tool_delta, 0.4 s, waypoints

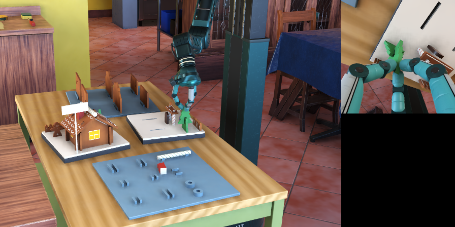R 71 664 1790, -4 100 5, -35 -6 93, 7, tips 0 -12 152, 10 6 151, -11 6 151. Base. Camera 783, 1 36 93, 100 -2 0

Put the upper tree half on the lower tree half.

R500499513500500500493t500507496i497495498m501495499 B500500500
